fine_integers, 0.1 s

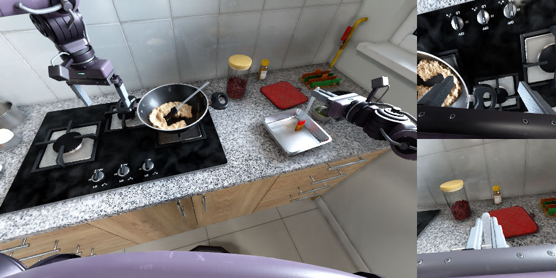R 637 -351 178, 89 39 -22, 39 -92 -7, 12. L 515 328 212, 0 0 -100, 0 100 0, 110. Base. Camera 131 3 542, 62 3 -79, 5 -100 0
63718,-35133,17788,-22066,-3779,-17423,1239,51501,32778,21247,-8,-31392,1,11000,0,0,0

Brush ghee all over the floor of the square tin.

61322,-31192,17525,-22099,-3720,-17257,0,51437,32830,21270,-6,-31397,15,11000,-6,0,4
